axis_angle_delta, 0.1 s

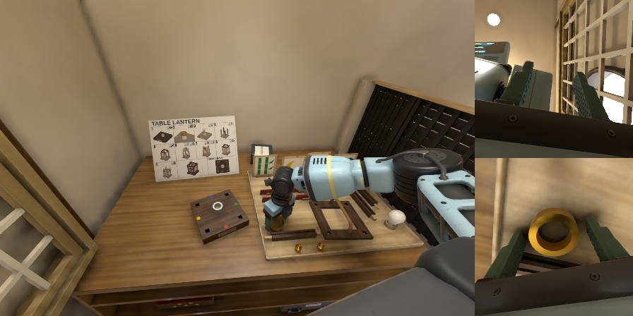R 458 -292 870, -1 -1 -100, 31 -95 1, 78. L 120 265 1047, 48 5 87, 4 100 -8, 52. Base. Camera 106 -26 1454, 78 -25 -57, -30 -95 0

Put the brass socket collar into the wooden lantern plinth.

right position: 0.0 0.0 0.0; gripper: 3.8
left position: 0.0 0.0 0.0; rotation: -0.12 -0.67 0.74 0.1
base: 0.0 0.0 0.0
